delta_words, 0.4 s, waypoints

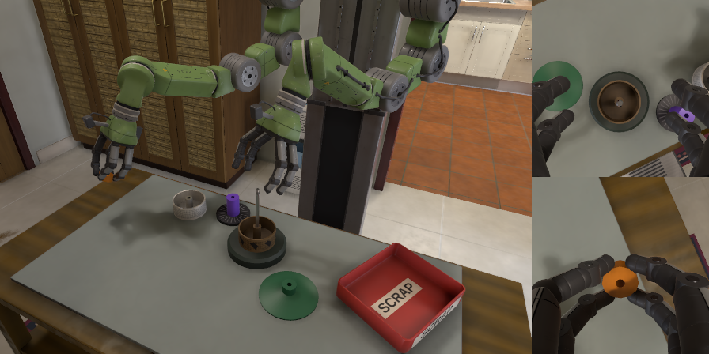R -386 483 763, -36 88 -31, -70 -4 71, 9, tips 19 -12 145, 18 13 146, -18 14 146, -18 -14 145. L -7 402 639, -38 87 -30, -63 0 78, 94, tips 18 55 147, 18 -55 146, -18 -55 146, -18 55 146. Base. Camera 1467, 1 54 84, 100 -2 0

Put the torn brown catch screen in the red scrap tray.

R right 0 tipaway 0 close 9t500508497i501487495m501488496r501513495 L down 20 cw 1 close 1t500500500i500500500m500500500r500500500 B499501500
